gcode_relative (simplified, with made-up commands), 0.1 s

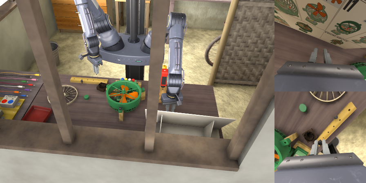R 316 -209 120, 0 -1 -100, -70 -72 1, 13. L 583 278 92, 0 0 -100, 26 -97 0, 20. Base. Camera 1511 174 1085, -73 -7 -68, -10 99 1

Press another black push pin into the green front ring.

T1 G91 G1 X7.3 Y22.6 Z6.0 A0.0 B0.0 C0.0 S0.4
